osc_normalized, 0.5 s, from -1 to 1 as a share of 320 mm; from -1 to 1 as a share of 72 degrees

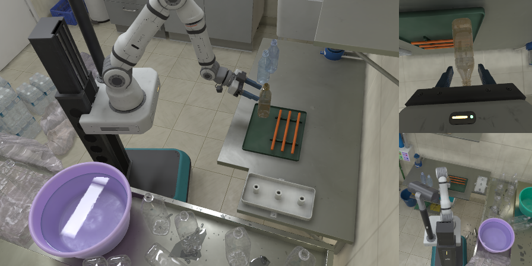R 623 26 898, 89 -17 -43, 19 98 0, 60. Camera 525 -988 1892, -10 62 -78, 99 7 -8

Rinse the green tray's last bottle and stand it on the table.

[0.135, -0.030, -0.131, 0.000, 0.000, 0.000, -0.09]
